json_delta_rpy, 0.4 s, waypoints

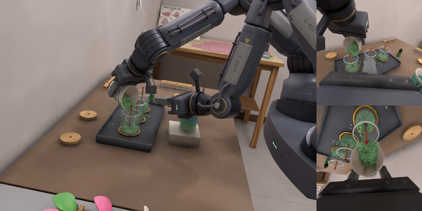R 663 -23 130, 46 -39 -80, 64 76 0, 51. L 533 -15 125, 83 -48 -27, -50 -87 -1, 0. Base. Camera 454 824 462, 9 -92 -39, -98 -14 12

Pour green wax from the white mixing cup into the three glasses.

{"right": {"position": {"x": -1.2, "y": 1.6, "z": 1.2}, "rotation": {"roll": -0.3, "pitch": -0.4, "yaw": 0.3}, "grip": 0.42}, "left": {"position": {"x": -1.2, "y": 1.0, "z": 0.7}, "rotation": {"roll": 0.0, "pitch": -0.1, "yaw": 0.0}}, "base": {"forward": 0.1, "left": -0.1, "turn_left": 0.0}}
